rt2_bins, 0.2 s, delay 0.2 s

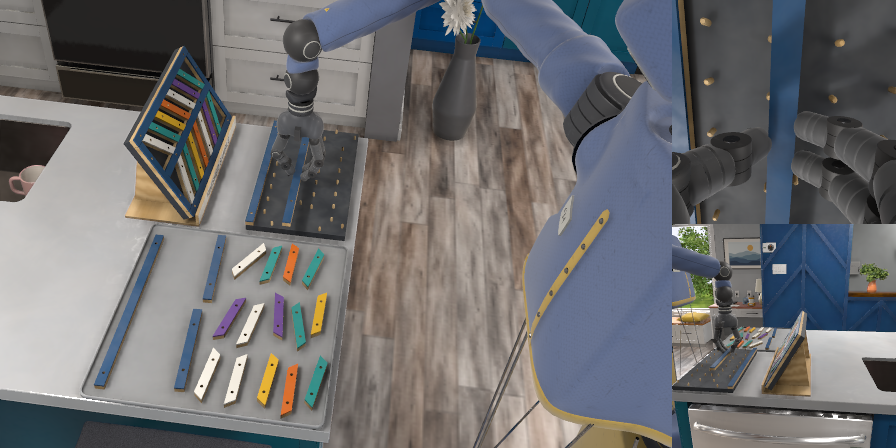R 664 -555 1001, -1 0 -100, -100 0 1, 14, tips 0 -21 176, 15 16 178, -15 16 178. Base. Camera 483 885 2149, 4 -74 -67, -99 -11 6

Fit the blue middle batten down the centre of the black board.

0 124 116 123 128 128 128 255 128 128 128 128 128 128 128 128 128 128 128 128
